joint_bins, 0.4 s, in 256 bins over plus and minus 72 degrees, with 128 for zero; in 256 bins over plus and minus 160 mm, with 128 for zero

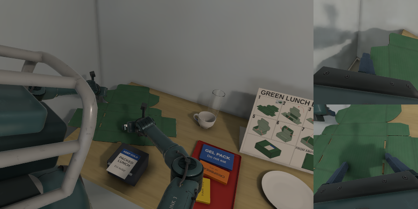R joints 81 -5 -102 55 -108 29 -159, 612 177 18, 48 57 -66, 76 -64 0, 110. L joints 87 41 -118 46 -119 32 -113, 709 510 11, 66 39 -64, 51 -86 0, 0. Torso joints 373. Base. Camera -14 -269 719, 71 39 -59, 54 -84 9

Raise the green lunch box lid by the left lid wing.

128 128 128 128 128 128 128 255 128 124 129 124 131 130 125 0 128 128 128 128
